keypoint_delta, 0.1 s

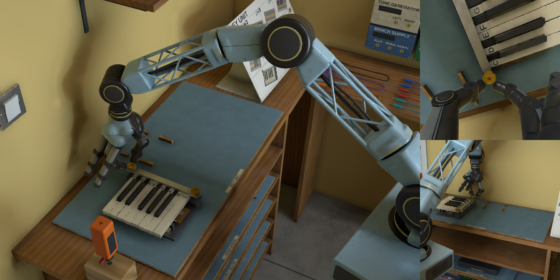R -245 1142 1185, 0 100 0, -77 0 -63, 14, tips 0 -21 174, 30 118 163, 0 17 176, -30 114 166. Camera 1223, 0 67 75, 100 0 0

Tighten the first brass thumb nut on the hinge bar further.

R500500499518500514482500485t500489502i500507494m500513503r500509492
